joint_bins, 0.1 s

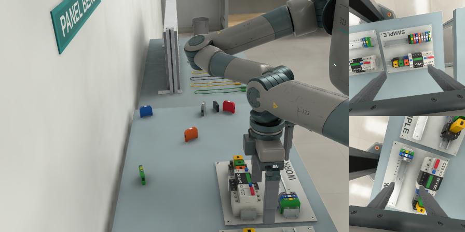R joints 73 16 -99 135 -112 92 32, 333 -16 132, 0 1 -100, 100 -2 0, 77. L joints 96 56 -99 127 89 -84 60, 484 275 247, 0 0 -100, 17 98 0, 128. Torso joints 854. Base. Camera 766 928 834, -13 -87 -47, -98 18 -6

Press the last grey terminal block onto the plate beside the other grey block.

130 146 125 133 125 122 103 152 128 128 128 128 128 128 128 255 128 128 128 128
